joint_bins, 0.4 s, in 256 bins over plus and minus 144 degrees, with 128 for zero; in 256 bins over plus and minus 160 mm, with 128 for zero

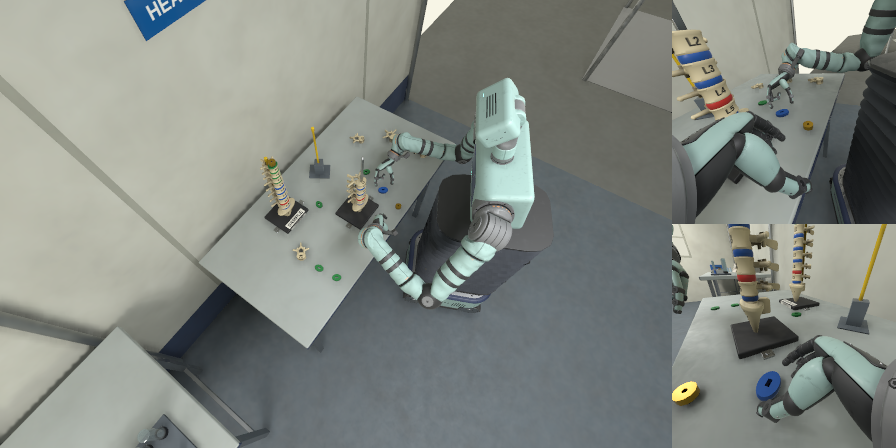R joints 10 14 1 110 83 -86 30, 431 -129 733, -21 67 -71, 96 29 0, 39, tips 12 4 105, 13 74 106, 6 37 62. L joints 31 39 -20 108 119 -100 19, 387 116 794, -52 -25 -82, -42 91 -1, 41, tips 13 -3 104, 13 -76 106, 5 -36 62. Torso joints 179. Base. Camera 426 785 2056, 12 -45 -89, -98 -19 -4

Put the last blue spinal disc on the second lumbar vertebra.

127 128 125 125 125 134 125 102 128 130 128 128 124 128 128 128 128 128 128 128 128 128 128 128 127 128 128 128 128 128 128 128 128 128 128 128 128 128
